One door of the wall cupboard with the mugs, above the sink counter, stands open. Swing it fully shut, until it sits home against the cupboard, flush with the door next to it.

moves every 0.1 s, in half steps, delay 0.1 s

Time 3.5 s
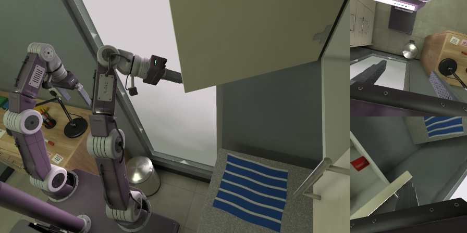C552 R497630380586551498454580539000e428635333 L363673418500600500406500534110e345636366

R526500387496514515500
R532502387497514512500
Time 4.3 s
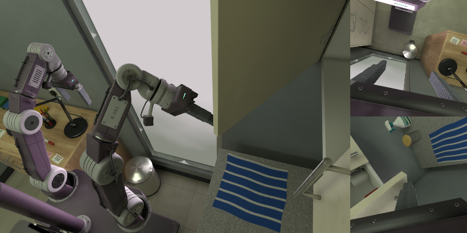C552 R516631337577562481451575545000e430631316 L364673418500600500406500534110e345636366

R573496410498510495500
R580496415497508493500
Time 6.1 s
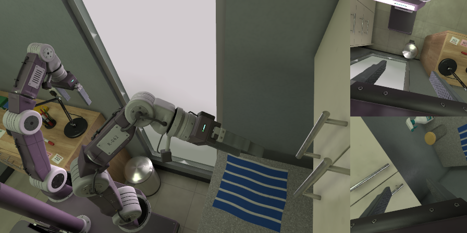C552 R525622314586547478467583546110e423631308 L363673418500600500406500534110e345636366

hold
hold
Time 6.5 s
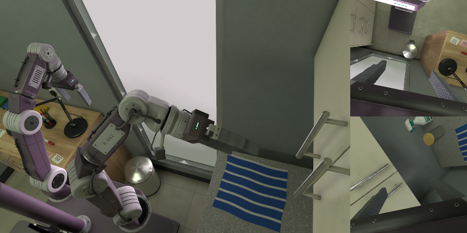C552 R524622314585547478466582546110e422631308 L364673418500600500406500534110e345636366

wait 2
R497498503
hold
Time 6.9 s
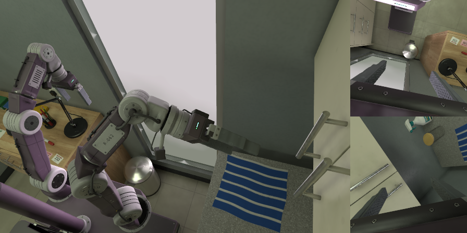C552 R524622314585547478466582546110e422631308 L364673418500600500406500534110e345636366

hold
hold
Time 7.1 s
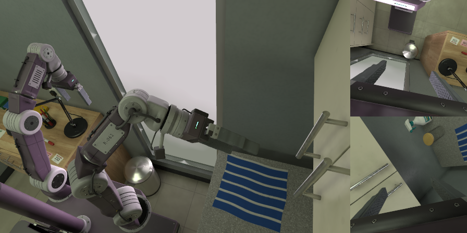C552 R524622315585547478466582546110e423631308 L364673418500600500406500534110e345636366

hold
hold
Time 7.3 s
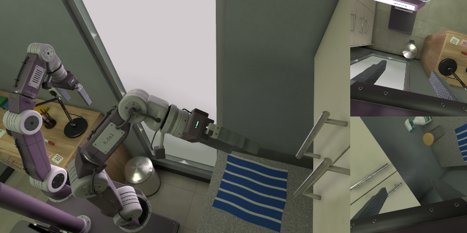C552 R524622315585547478466582546110e423631308 L364673418500600500406500534110e345636366

hold
hold
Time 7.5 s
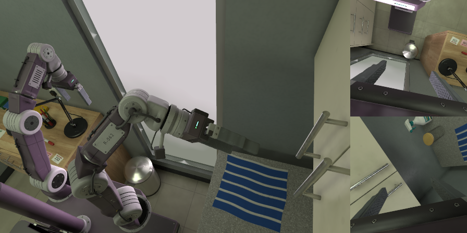C552 R524622315585547478466582546110e423631308 L364673418500600500406500534110e345636366

hold
hold
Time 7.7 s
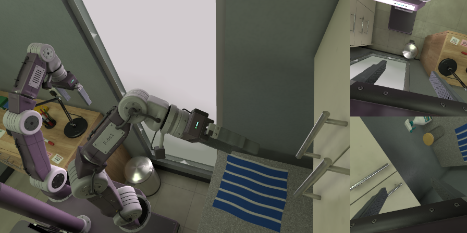C552 R524622315585547478466582546110e423631308 L364673418500600500406500534110e345636366

hold
hold
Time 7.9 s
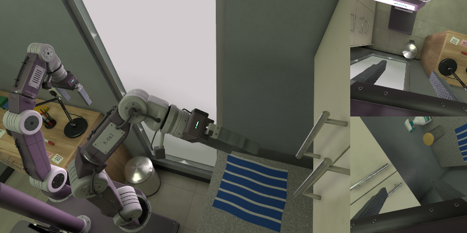C552 R524622315585547478466582546110e423631308 L364673418500600500406500534110e345636366

done
